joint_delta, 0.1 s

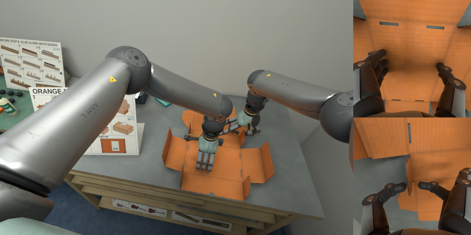R joints 89 7 -124 44 -64 23 40, 681 -158 43, 0 -1 -100, -6 100 -1, 23, tips 0 -21 129, 23 100 132, 0 20 131, -23 103 129. L joints 95 -3 -128 76 -55 13 -6, 542 -7 20, 0 3 -100, 100 4 0, 108, tips 0 64 145, 23 -62 147, 0 -62 147, -23 -63 146. Torso joints 808. Base. Camera 135 19 684, 66 16 -73, 24 -97 0

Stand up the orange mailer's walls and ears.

R498494495487499509495501t500501500i500504496m500500500r500500500 L481492491479508494493500t500500500i500500500m500500500r500501501 T499 B500500500
